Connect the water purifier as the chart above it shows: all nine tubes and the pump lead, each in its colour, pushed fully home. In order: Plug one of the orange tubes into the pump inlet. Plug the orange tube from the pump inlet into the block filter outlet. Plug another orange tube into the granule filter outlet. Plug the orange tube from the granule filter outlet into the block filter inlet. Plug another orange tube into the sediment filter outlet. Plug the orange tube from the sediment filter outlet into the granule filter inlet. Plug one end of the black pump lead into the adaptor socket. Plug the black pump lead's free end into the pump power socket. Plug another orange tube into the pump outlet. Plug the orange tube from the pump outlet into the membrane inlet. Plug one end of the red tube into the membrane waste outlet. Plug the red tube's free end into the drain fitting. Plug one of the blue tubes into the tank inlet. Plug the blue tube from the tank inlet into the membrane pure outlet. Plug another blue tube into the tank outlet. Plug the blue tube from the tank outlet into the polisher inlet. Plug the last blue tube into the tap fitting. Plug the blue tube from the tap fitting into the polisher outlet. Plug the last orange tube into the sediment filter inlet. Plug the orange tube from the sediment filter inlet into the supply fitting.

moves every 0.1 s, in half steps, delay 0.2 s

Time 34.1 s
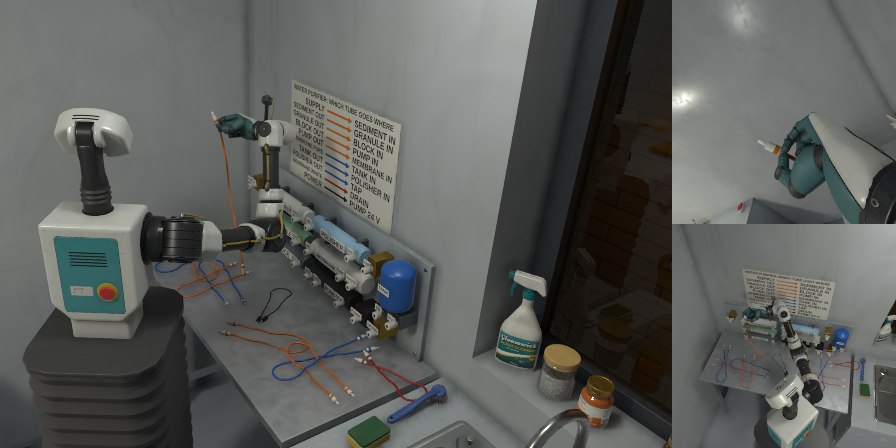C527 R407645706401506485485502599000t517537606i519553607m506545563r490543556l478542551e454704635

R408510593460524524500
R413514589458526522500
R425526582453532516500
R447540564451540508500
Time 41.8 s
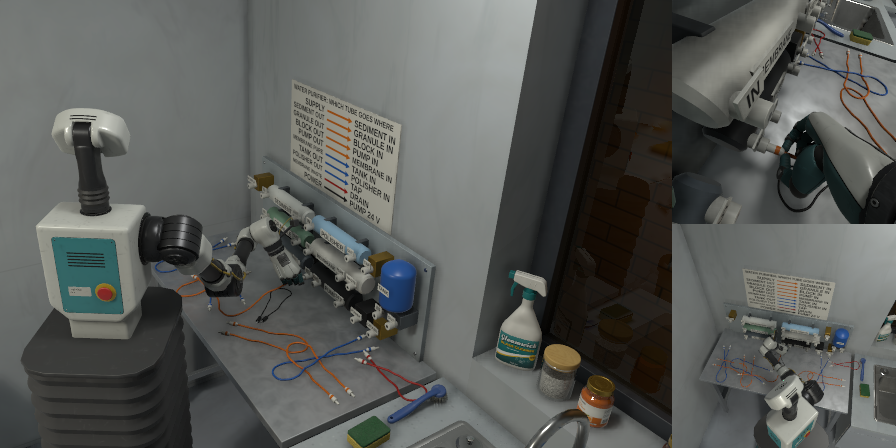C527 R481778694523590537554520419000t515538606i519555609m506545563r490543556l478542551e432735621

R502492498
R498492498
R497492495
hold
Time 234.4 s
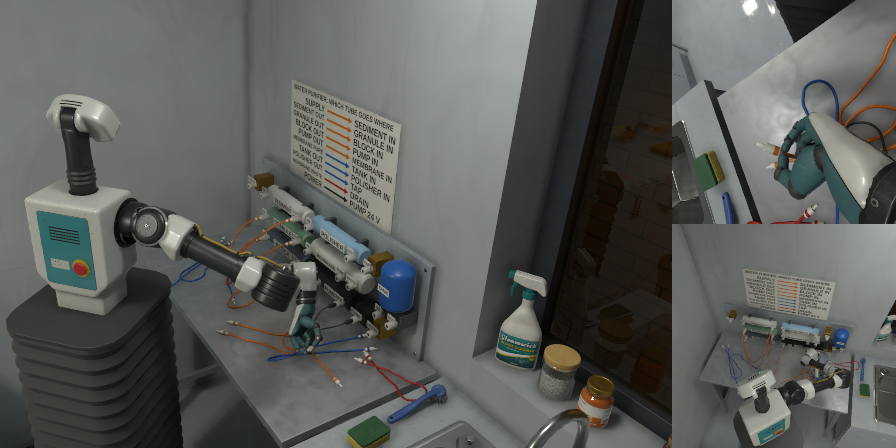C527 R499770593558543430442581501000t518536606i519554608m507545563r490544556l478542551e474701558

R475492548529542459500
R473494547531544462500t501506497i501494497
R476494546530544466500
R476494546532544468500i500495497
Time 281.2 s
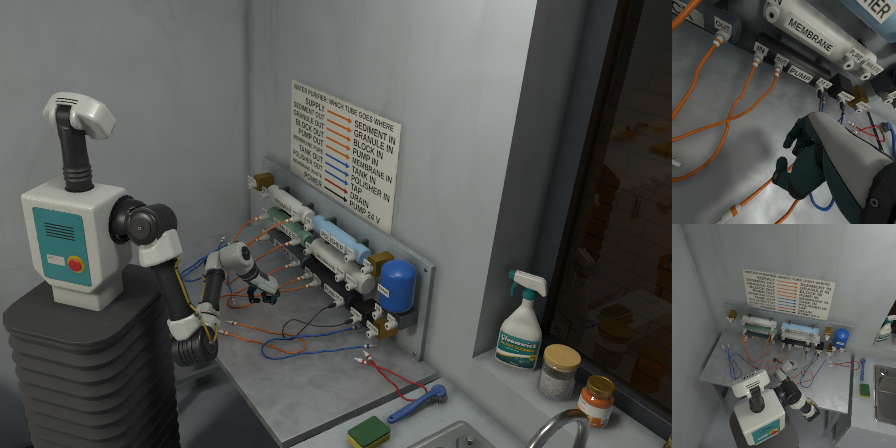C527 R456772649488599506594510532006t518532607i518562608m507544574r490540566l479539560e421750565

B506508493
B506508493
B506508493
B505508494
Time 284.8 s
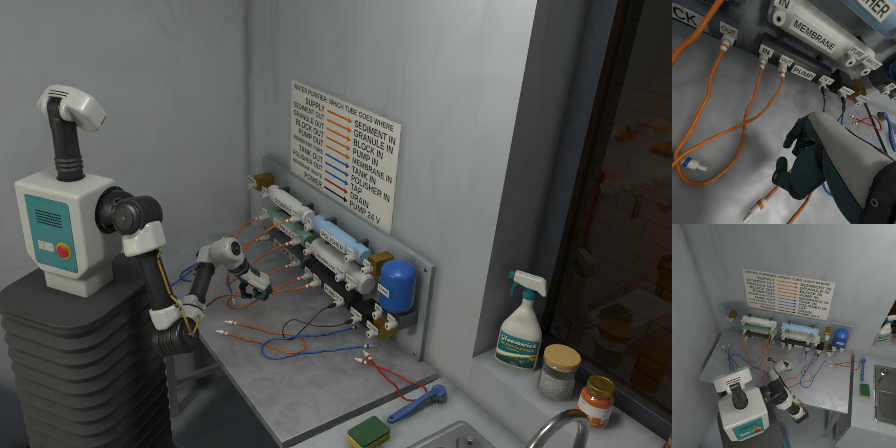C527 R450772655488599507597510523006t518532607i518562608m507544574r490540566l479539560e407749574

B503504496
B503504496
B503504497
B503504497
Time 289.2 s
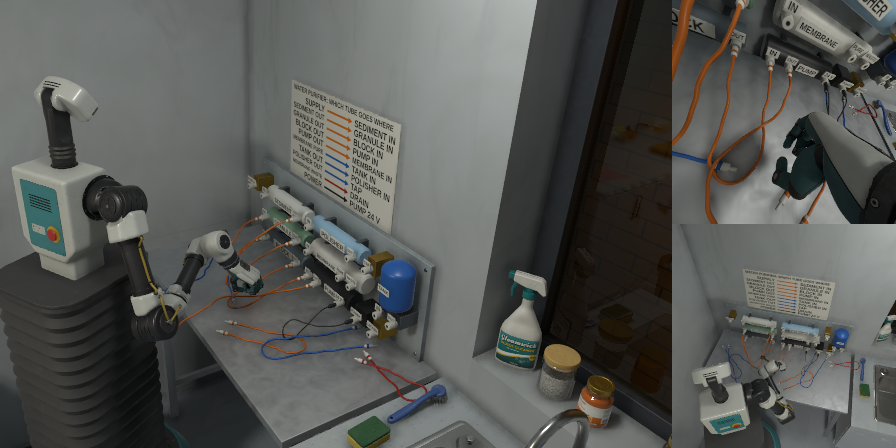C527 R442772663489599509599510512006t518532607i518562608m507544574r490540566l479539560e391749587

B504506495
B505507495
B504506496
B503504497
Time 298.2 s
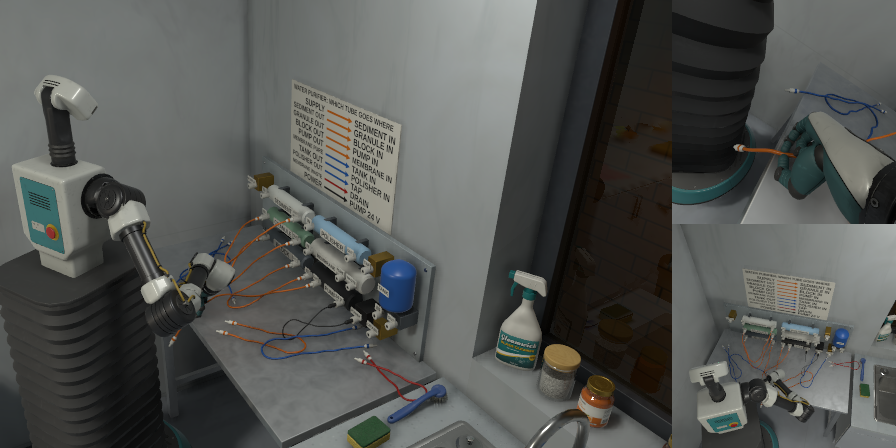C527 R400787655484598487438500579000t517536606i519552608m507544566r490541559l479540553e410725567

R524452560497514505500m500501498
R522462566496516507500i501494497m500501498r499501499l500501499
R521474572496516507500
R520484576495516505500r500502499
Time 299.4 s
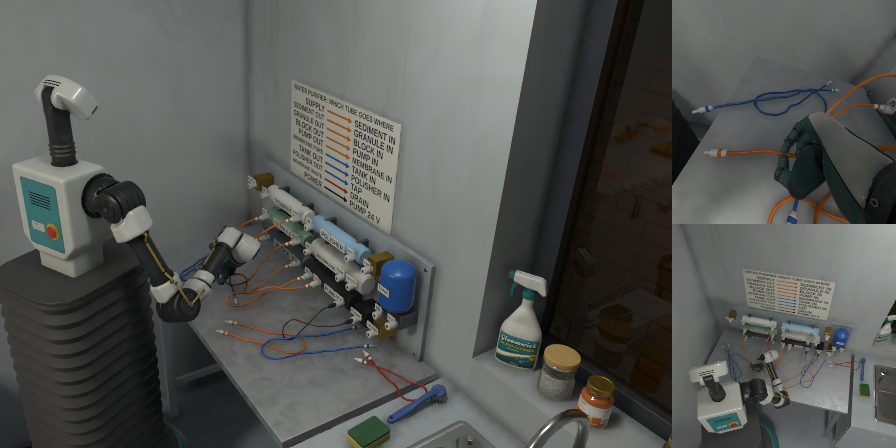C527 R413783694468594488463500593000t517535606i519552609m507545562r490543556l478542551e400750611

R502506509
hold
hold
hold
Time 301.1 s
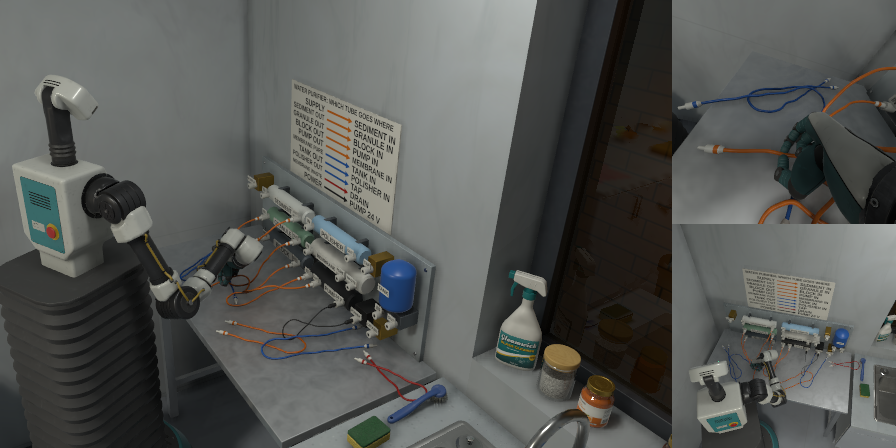C527 R415785696468594488464500593000t517535606i519552608m507545562r490543556l478542551e399750614

hold
hold
hold
Rt501506498
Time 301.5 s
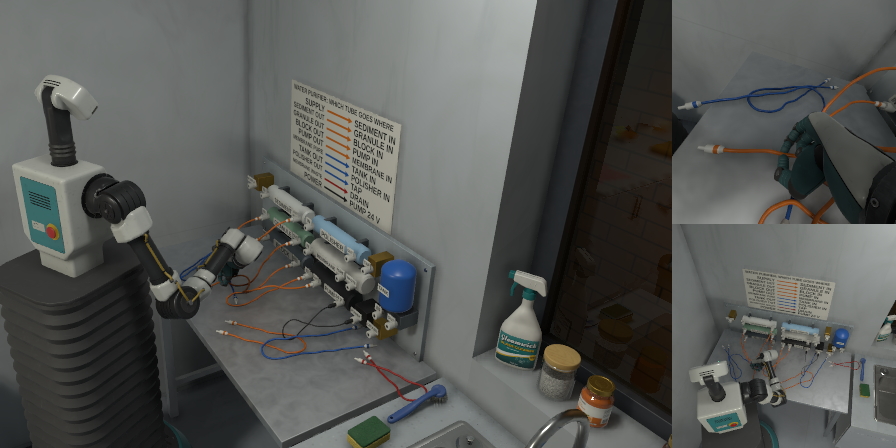C527 R415785696468594488464500593000t517535606i519552608m507545562r490543556l478542551e399750614

Rt501503498i501498497m500500502r500499502l500499501
Rt500498500i499506499m500499504r500499503l501498505
Rt500493501i498512500m499499509r500498508l500499505
Rt500492502i498512500m499500506r500498505l501498507
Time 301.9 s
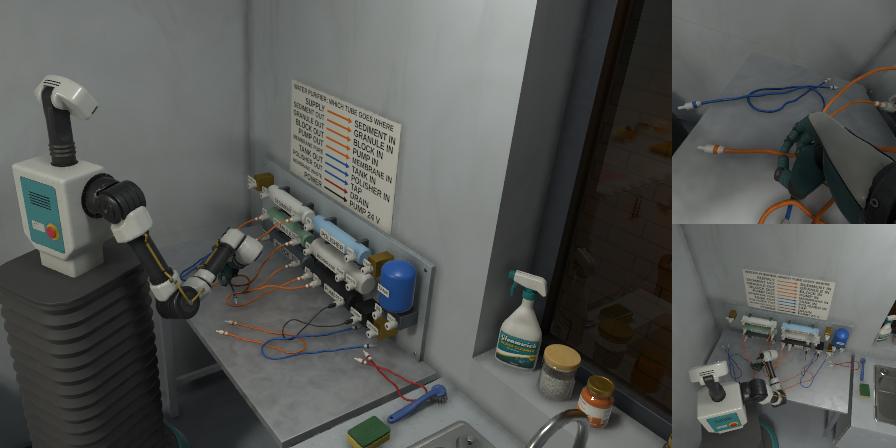C527 R415785696468594488464500593000t517536606i519553608m507545564r490543557l478541552e399750614

Rt501495501i499510500m500500503r499499504
Rt501498499i500503499m500500502r499500504l501499504
Rt500500499m500500504r500500505l500500503
R498496500r500499502
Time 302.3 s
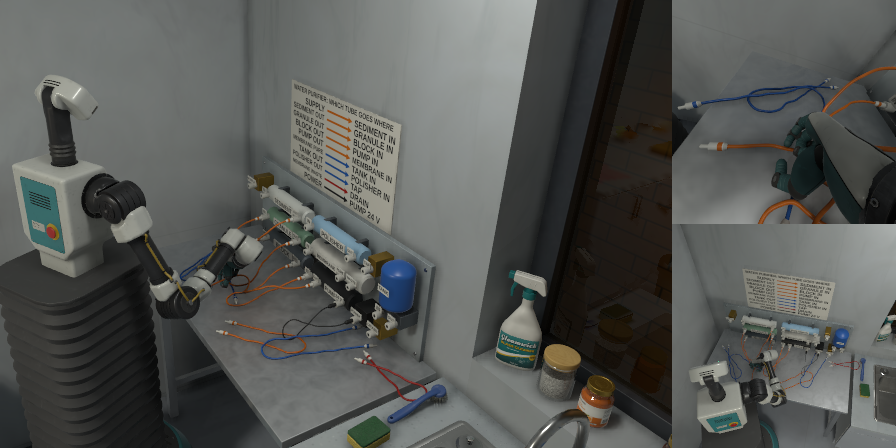C527 R415785696468594488464500593012t517528607i517567608m506544570r490541564l479539559e399750614

R495484497497492503500i500499500m500500502
R487472493497484505500
R473468484496476507500i500499500l501500500
R461472473494472509500l501500499
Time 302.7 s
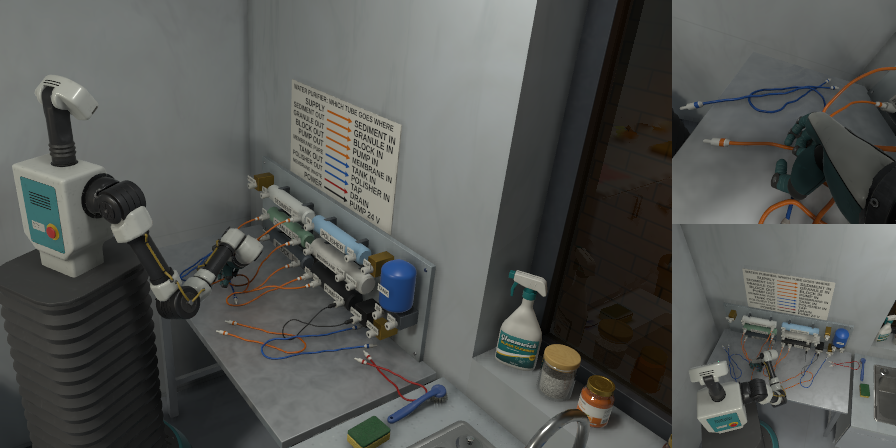C527 R414783695467593486460500592012t517528606i518567608m506544574r490540567l479539562e401750615

R463482473494476507500i500498500r501500499
R468490479497484505500l500500499
R479496485497492503500r500501500l500501499
R488500491r500501500
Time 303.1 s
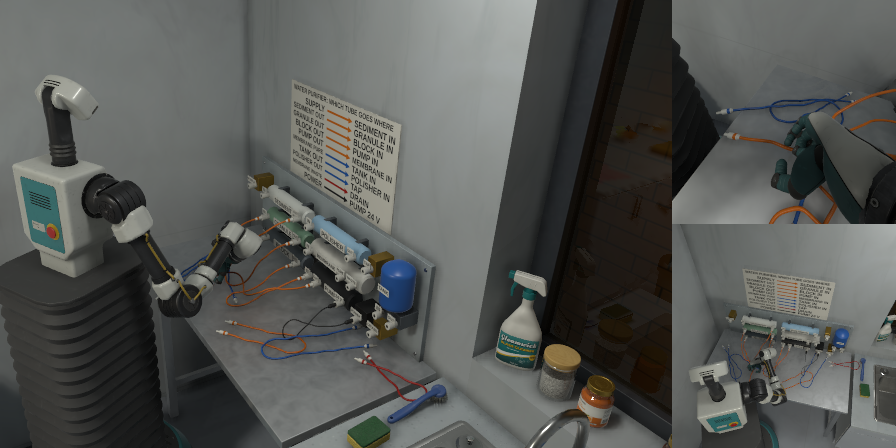C527 R407779690466591477445500583012t517528606i517566608m506544574r490540566l479539561e400750615

Ri500501500l500500499
R496500499
hold
hold
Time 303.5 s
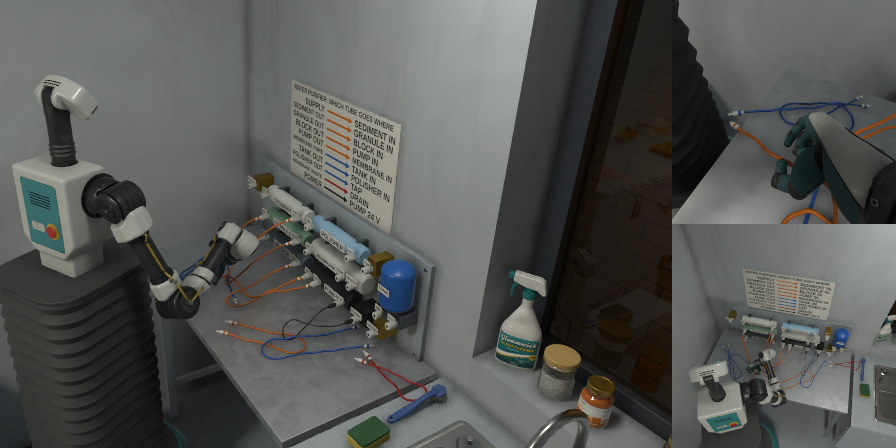C527 R405779688466591476443500582011t517528606i518566608m506544574r491541566l479539560e399750614

hold
hold
hold
hold
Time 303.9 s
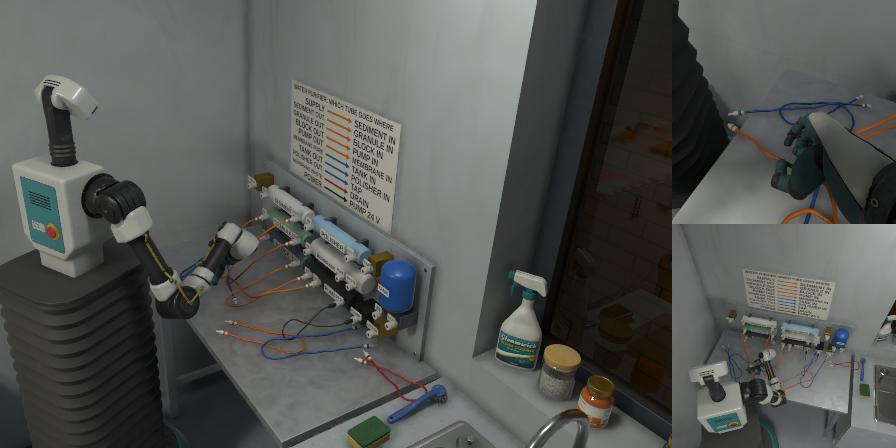C527 R405779688466591476443500582012t517528606i518566608m506544574r491541566l479539559e399750614

hold
hold
B500504500
B498515501
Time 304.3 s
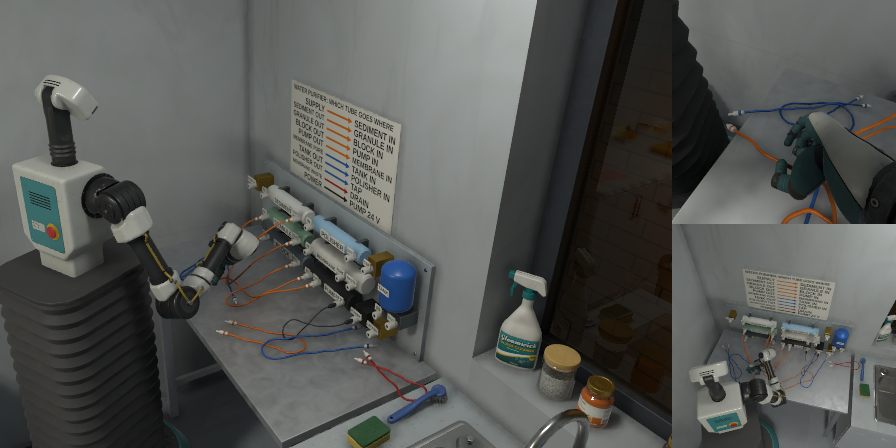C527 R405779688466591476443500582012t517528606i518566608m506544574r491541566l479539559e399750614

B496529502
B496538503
B496537502
B497528502
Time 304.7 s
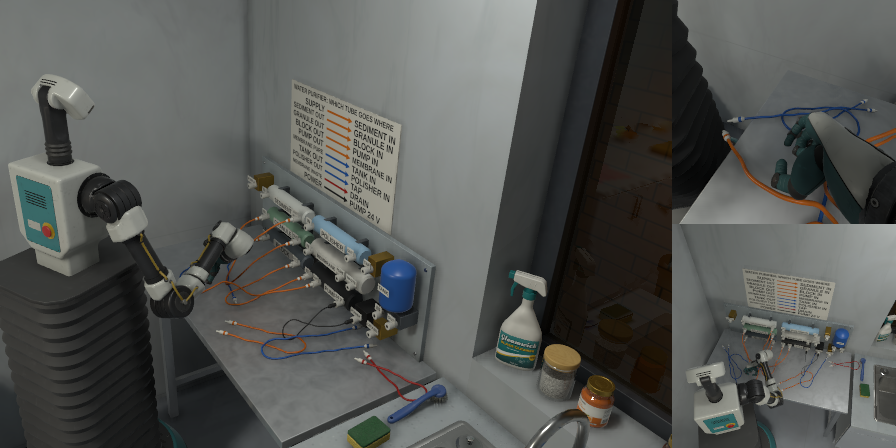C527 R394779693465591476443500582012t517528606i518566608m506544574r491541566l479539559e388751619

R509500496 B498514501
hold
hold
hold
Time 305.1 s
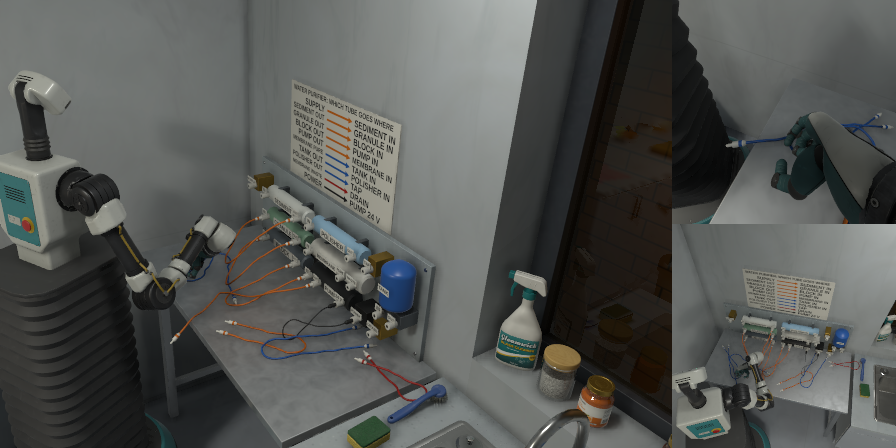C527 R387779696466591475442501582012t517528606i518566608m506544574r491541566l479539559e382750621

hold
hold
hold
hold
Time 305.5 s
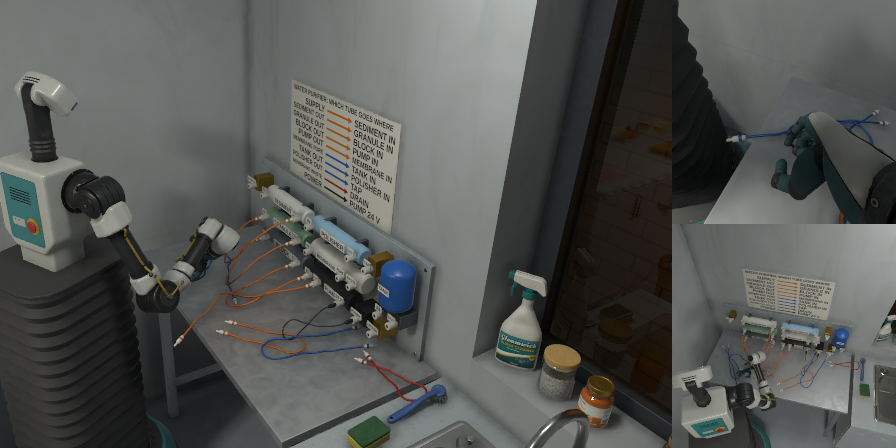C527 R387779696466591475442500582012t517528606i518566608m506544574r491541566l479539559e382750622

hold
hold
hold
R498486489507492495500t500501499i500498499
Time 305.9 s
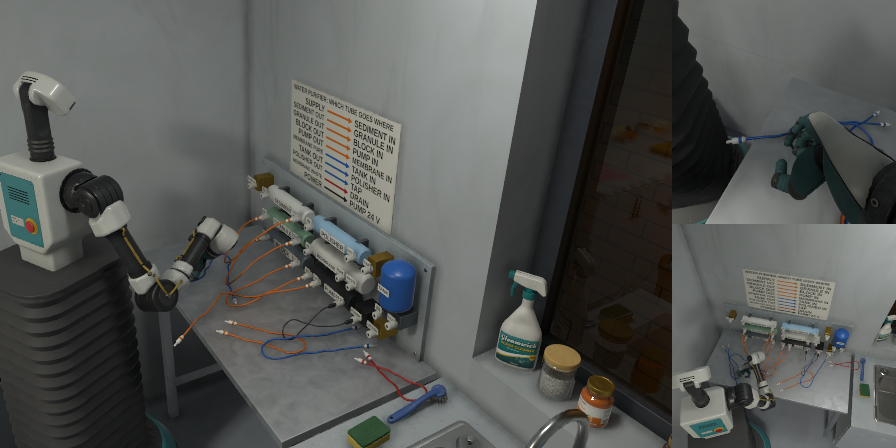C527 R387779696466591475442500582012t517528606i518566608m506544574r491541566l479539559e382750621

R504476472517482489500t500504499i500496499m500500498r499500498l500500499
R513476439520472484500t500501500i500499500m500499500r499500500l501500500
R520482408518462481500t500503499i500497499m500500499r500500499l500500499
R523488394512460484500t500499501i500500501m500500501r500500501l500500501
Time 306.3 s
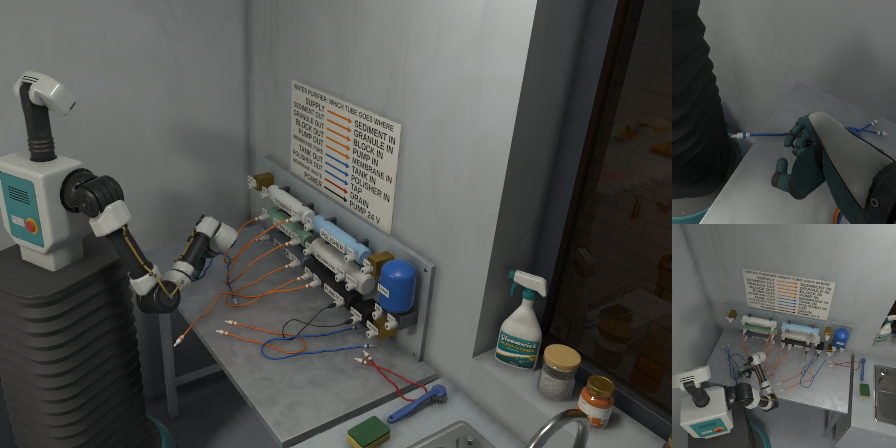C527 R390775687478596481430498572008t517530606i518564607m506543573r490541565l479539559e387747612

R523494394503462488500
R523502396495466493500
R524508399490470498500
R523512405487476501500
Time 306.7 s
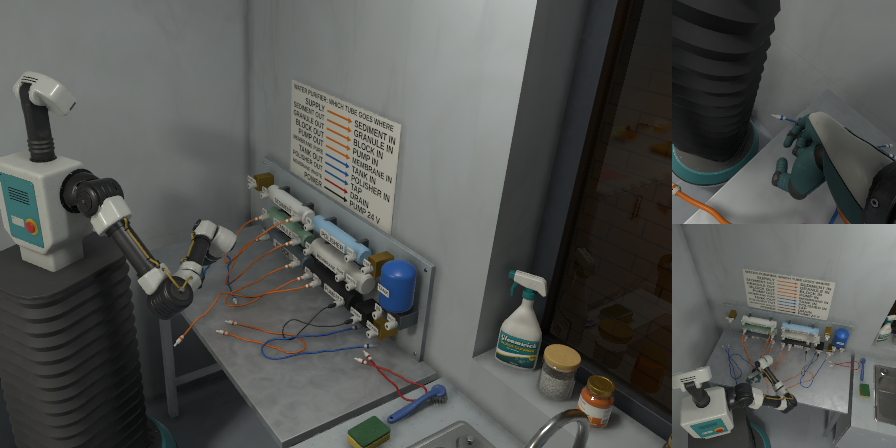C527 R396775663491597479413503550009t517530607i518564608m506543574r490541566l479539560e404727590

R523516415487482505500
R517518432490490508500
R513518452494498507500
R506516473497504505500
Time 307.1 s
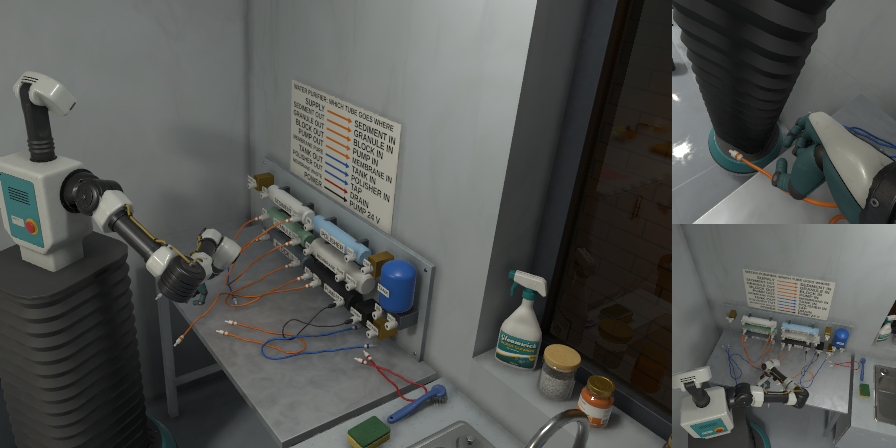C527 R400779647491595471408503540009t517530607i518564608m506543574r490541566l479539560e413707582

R502512490499506506500
hold
hold
R498498502
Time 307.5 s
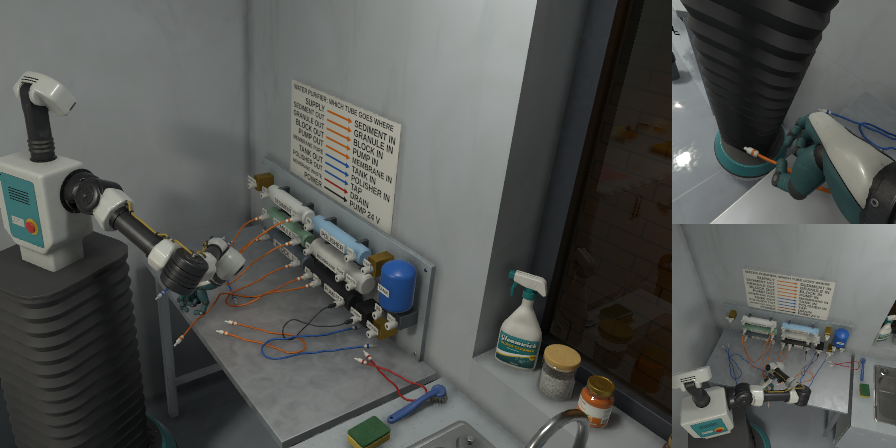C527 R401782644486594470409500542009t517530607i518564608m506543574r490541566l479539560e414704581

hold
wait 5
R492504492
R484510480
R479520473505502497500
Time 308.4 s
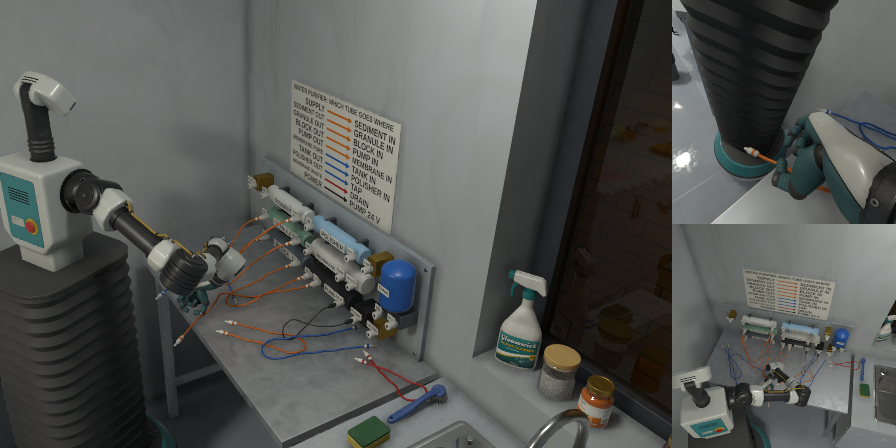C527 R400782643486594470409500542009t517530607i518564608m506543574r490541566l479539560e414703581

R479528473509504496500
R482538478514504493500
R487542485516506491500
R492544490518508492500
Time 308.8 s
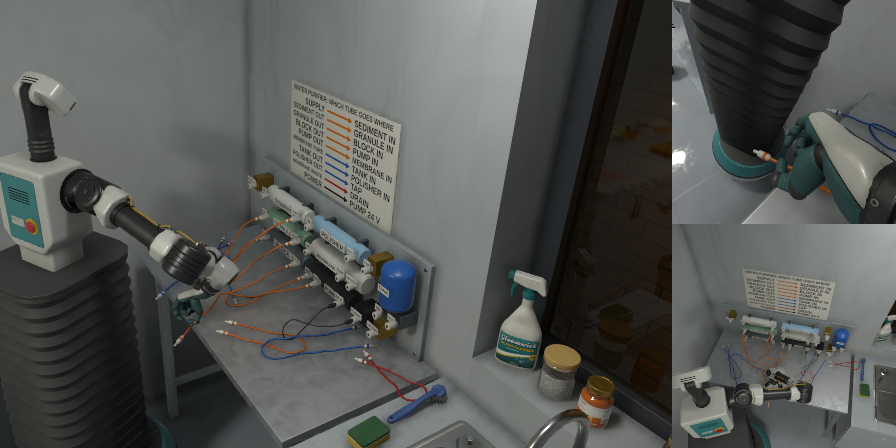C527 R396790637489597478410500544009t517530607i518564608m506543574r490541566l479539560e417694579

R497540495516506491500
R498530500510504494500
R497520503505502497500
R499510504
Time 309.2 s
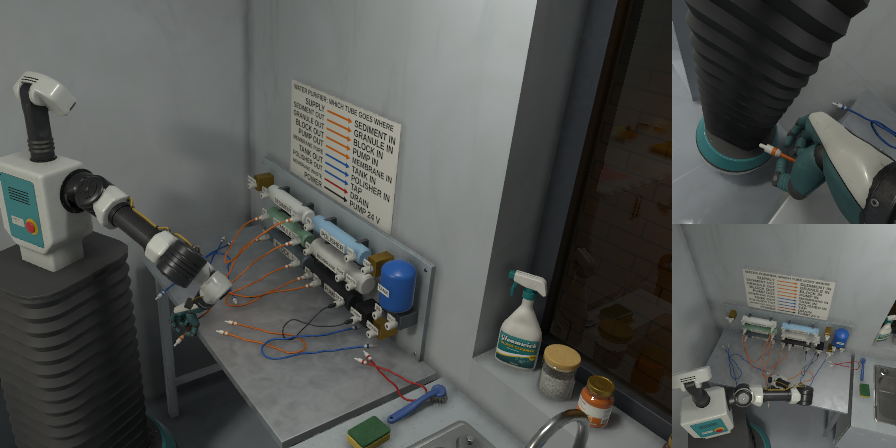C527 R396797636493599487412500548009t517530607i518564608m506543574r490540566l479539560e412697575

Rr500500502
hold
hold
Rr500500503
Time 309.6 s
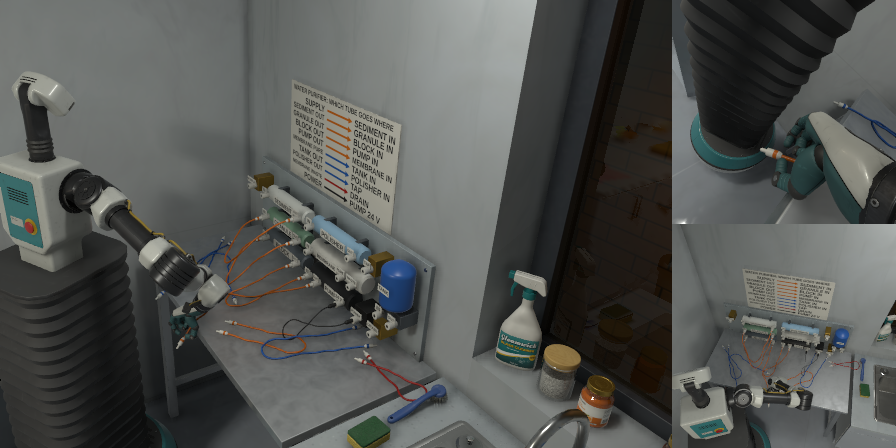C527 R395799636494599489412500548009t517530607i518564608m506543574r490540564l479539558e411699574

Rl500500502
Rr500500504
hold
Rr499500504l500500503
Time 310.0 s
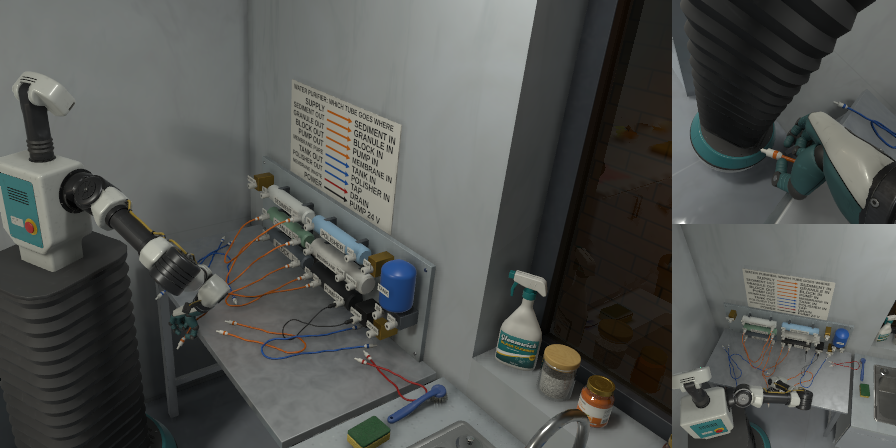C527 R395799636494599489412500548009t517530607i518564608m506543574r491540565l479539559e411699574

hold
hold
hold
hold
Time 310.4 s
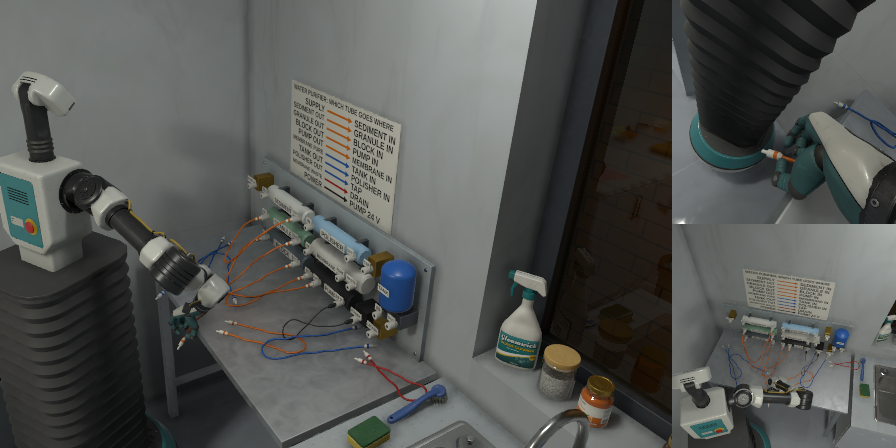C527 R395799636494599490412500548009t517530607i518564608m506543574r490540566l479539559e411699574

R502502500498496502500
R502502500502490498500
R502502500505486497500
R500500500505484497500
R500500500507484497500
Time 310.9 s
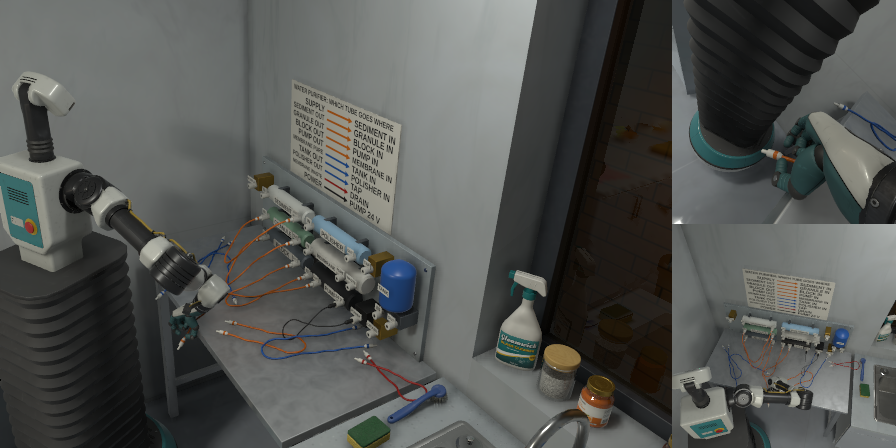C527 R396799636497600493410500543009t517530607i518564608m506543574r490540566l479539560e411698574

R500500502507484497500
R500498502505486497500
R500496502504490499500r500501500
hold
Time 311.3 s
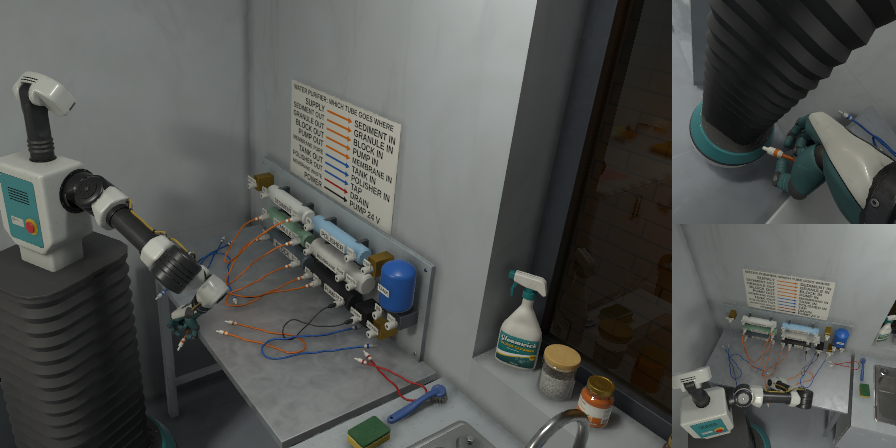C527 R396799637500600499406500534009t517530607i518564608m506543574r490540568l479539561e411698574

Rr500500499l500500499
Rl500500498
Rr501500499
Rr501500499
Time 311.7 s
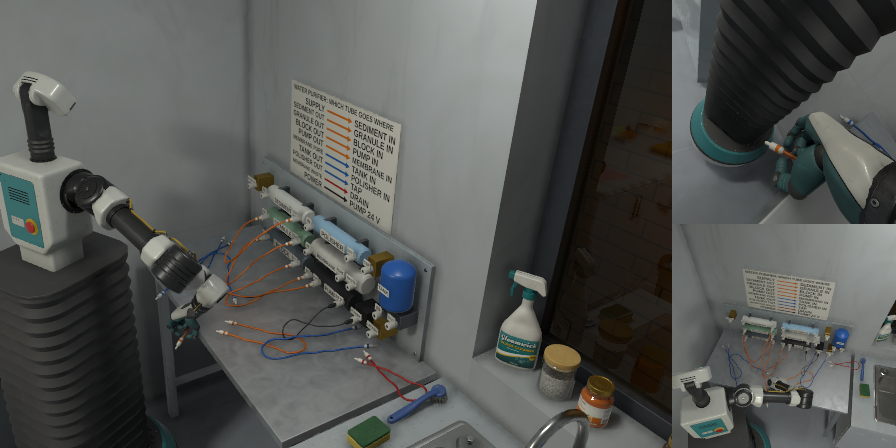C527 R396799637500600500405500531009t517530607i518564608m506543574r490540568l479539561e412698574

Rr500500499
hold
hold
hold
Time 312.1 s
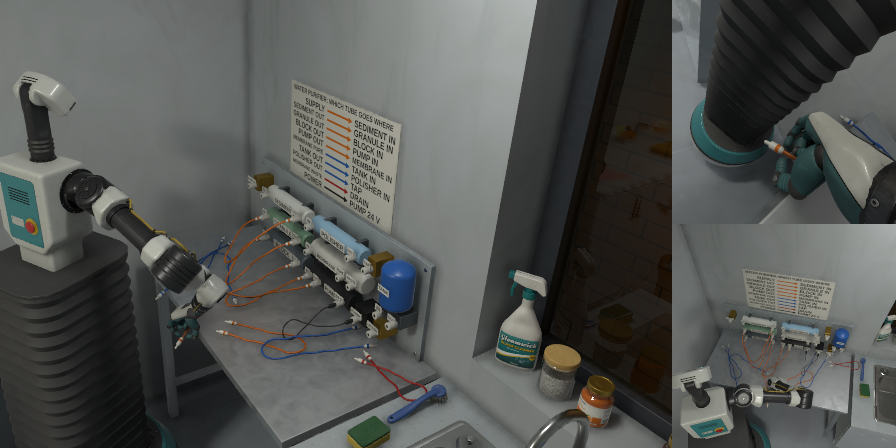C527 R396799637500600500405500531009t517530607i518564608m506543574r490540567l479539560e412698574

R499498506500498500500 B500500498
R498498510 B500500495
R499498514500496498500 B500500491
R499498516500494500500 B500500487
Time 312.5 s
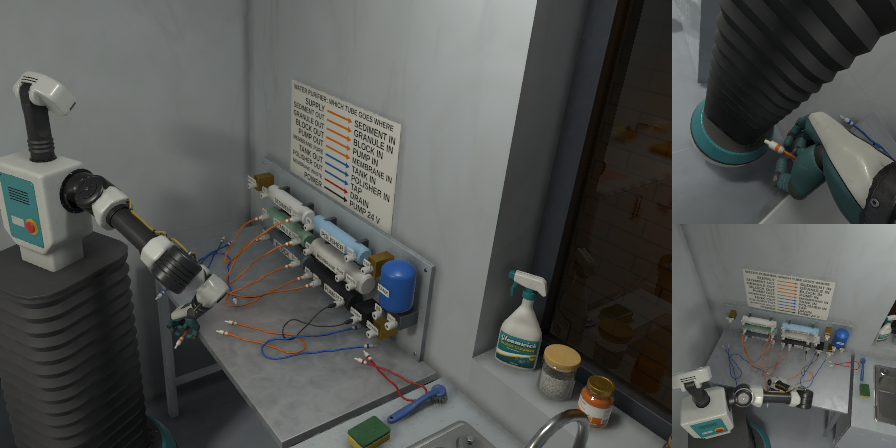C527 R396799637500600500405500530009t517530607i518564608m506543574r490540566l479539560e410700573

R499498522500494500500 B500500484
R500498527500494500500 B500500482
R500498527498492500500 B500500480
R500498527498490500500 B500500479
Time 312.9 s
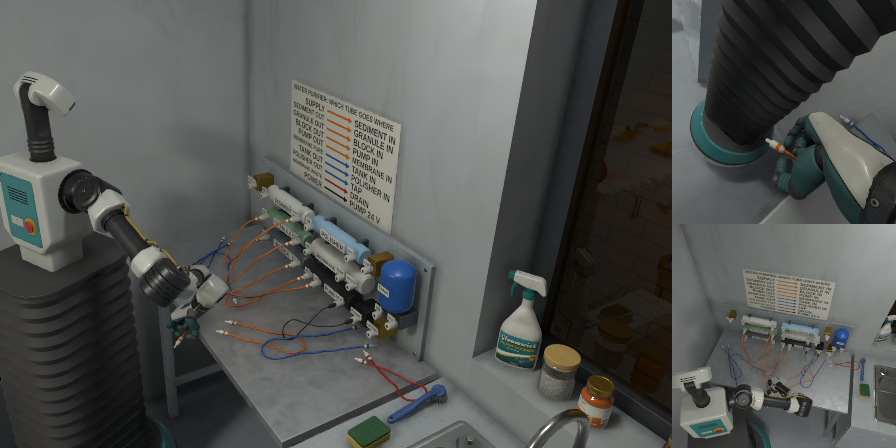C527 R396799637500600501405500531009t517530607i518564608m506543574r490540566l479539560e401710568

R500498529500492500500 B500500479
R500498529500492500500 B500500480
R500498527500492500500 B500500480
R501498525500492500500 B500500482
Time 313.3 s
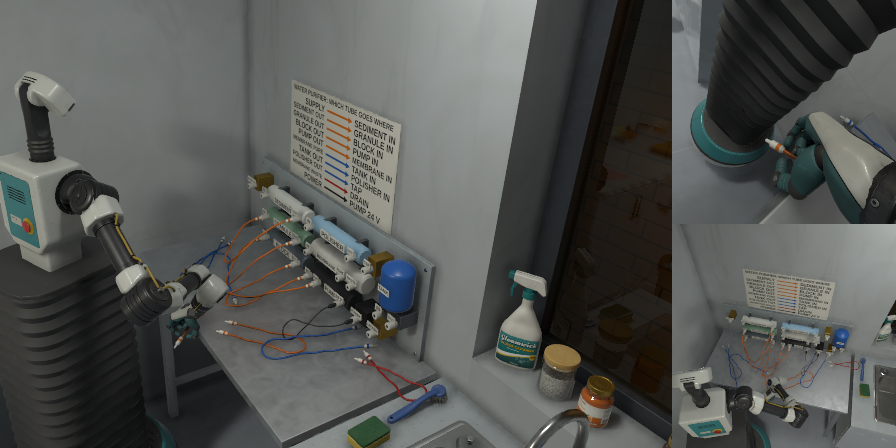C527 R396799637500600500405500531009t517530607i518564608m506543574r490540566l479539560e390722566

R499498522498494500500 B500500484
R500498518498496500500 B500500488
R499498512500496500500 B500500491
R500498508 B500500495
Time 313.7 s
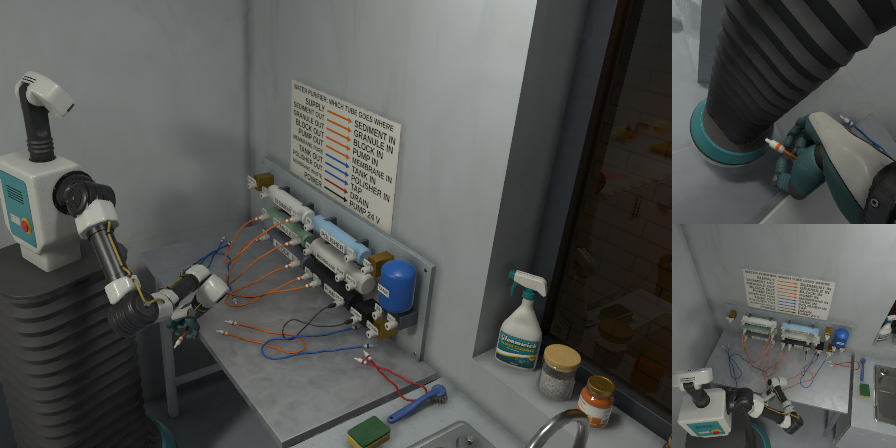C527 R396799637500600500405500531009t517530607i518564608m506543574r490540566l479539560e382730567

hold
hold
hold
hold
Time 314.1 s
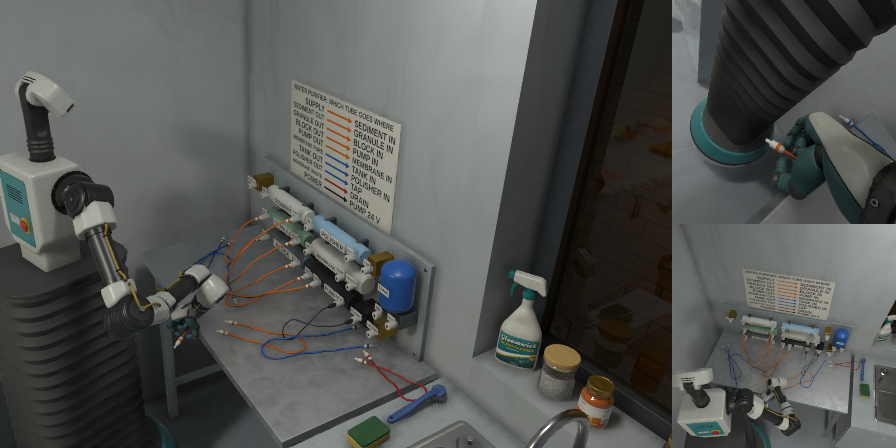C527 R396799637500600500405500530009t517530607i518564608m506543574r490540566l479539560e381731568

R497500505505508497500
R496502507509516496500
R494504507511522494500
R494506509514524493500
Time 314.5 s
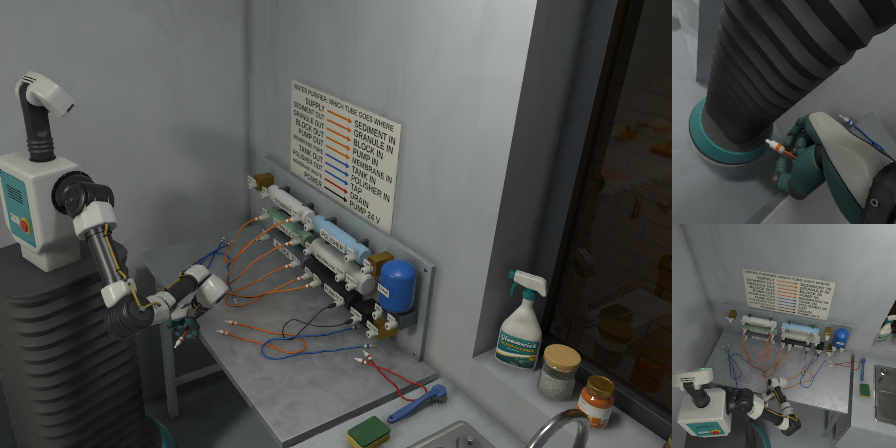C527 R396800637501600503406500534009t517530607i518564608m506543574r490540566l479539560e381729565

R494508511516526491500
R494508511516526491500
R494512509510518494500
R494514507504508499500
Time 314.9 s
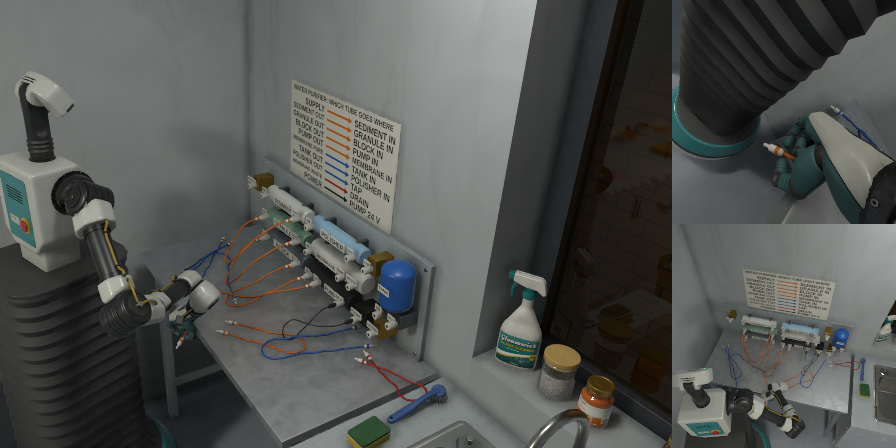C527 R395801639508599512414500551009t517530607i518564608m506543574r490540566l479539559e381721558

R496510507
R501504504
Rl500500502
hold
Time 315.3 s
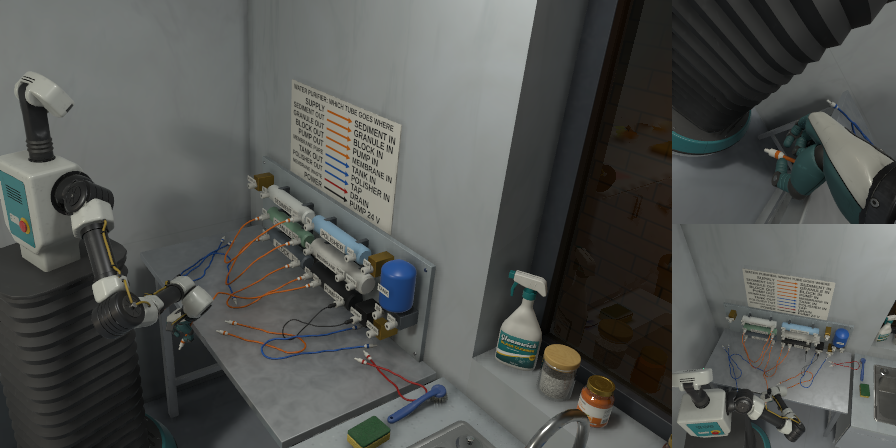C527 R394803640510598516417500556009t517530607i518564608m506543574r490540566l479539558e378723558

hold
R502500502502496498500
R502500502507490495500
R502500502509486496500l500500502
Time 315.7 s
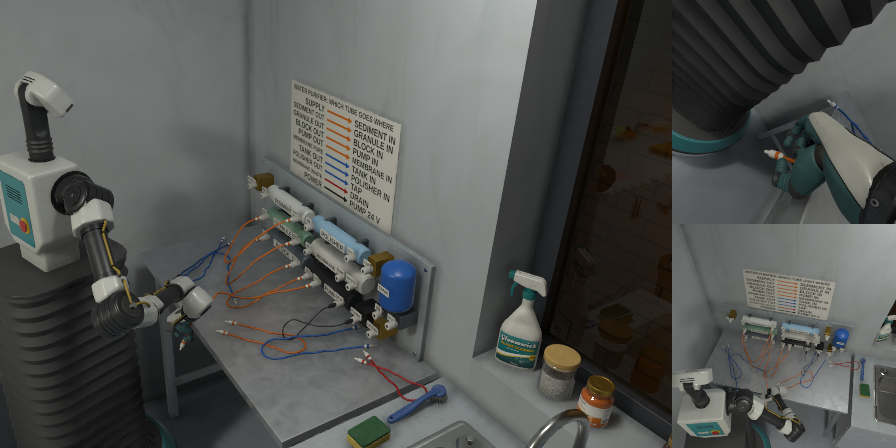C527 R394803640511598517417500556009t517530607i518564608m506543574r490540566l479539559e379722557

R502500502511482494500
R500498502514480493500
R498498502514482493500
R498498502511486494500l500500499
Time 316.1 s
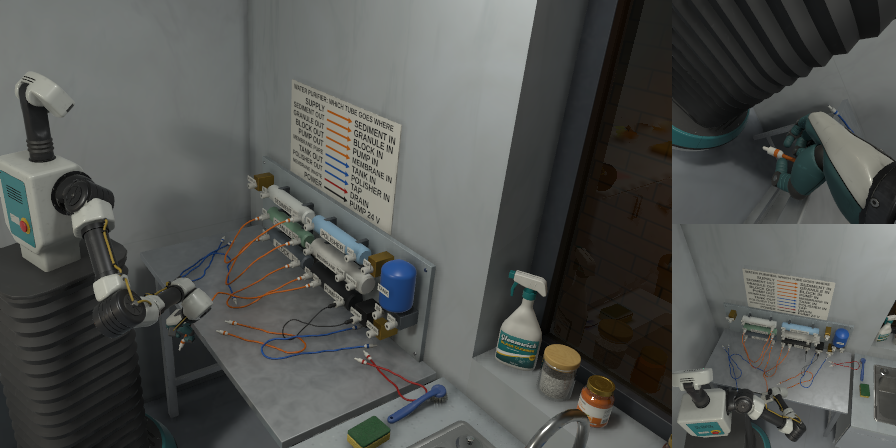C527 R394803641513596526411500546009t517530607i518564608m506543574r490540566l479539560e380720556

R500498502507490495500
hold
R499498504500498500500
hold
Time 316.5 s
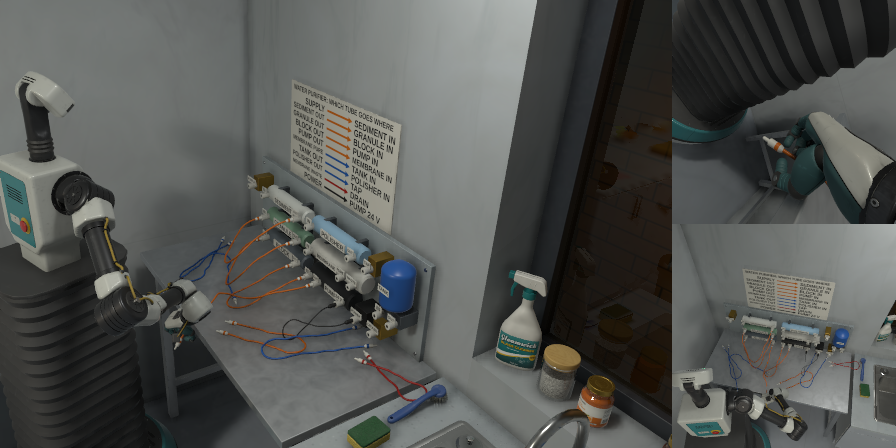C527 R394803641514593535407500537009t517530607i518564608m506543574r490540566l479539560e381718556

hold
hold
R497500505
R494502507
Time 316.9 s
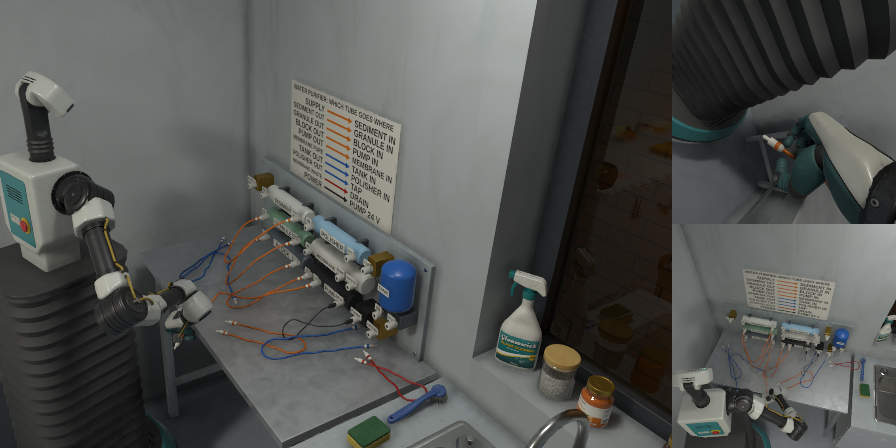C527 R394803641514593535407500537009t517530607i518564608m506543574r490540566l479539560e381719556

R495502505
hold
hold
hold
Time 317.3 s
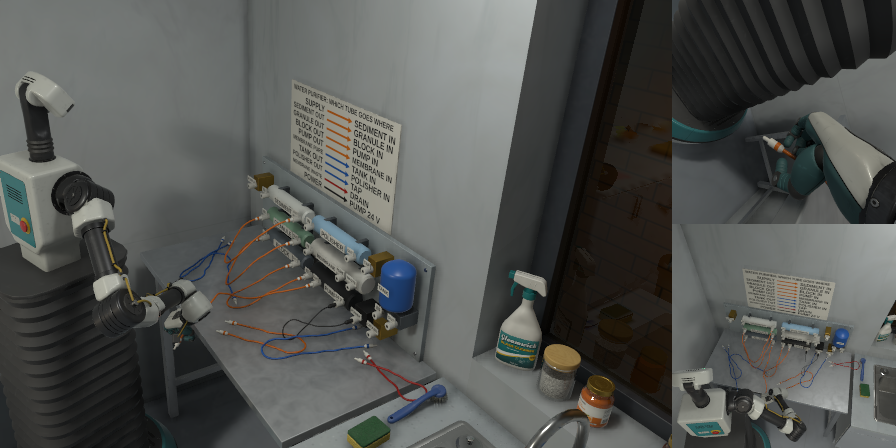C527 R393804642514593535407500537009t517530607i518564608m506543574r490540566l479539560e379720556

hold
Rt500505500i500494500
hold
Ri501494500
